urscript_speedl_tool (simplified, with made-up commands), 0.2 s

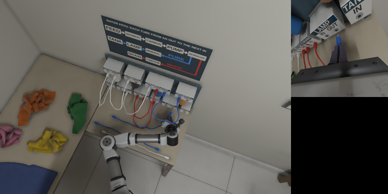R 144 1453 496, 1 63 78, 84 41 -35, 4. Base. Camera 1535, -1 91 40, 100 1 0

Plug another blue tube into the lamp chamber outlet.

speedl(in_tool([0.014, 0.004, 0.023, 0.16, 0.11, -0.12]), a=5)
rq_move(254)
set_base([0.000, 0.000, 0.00])
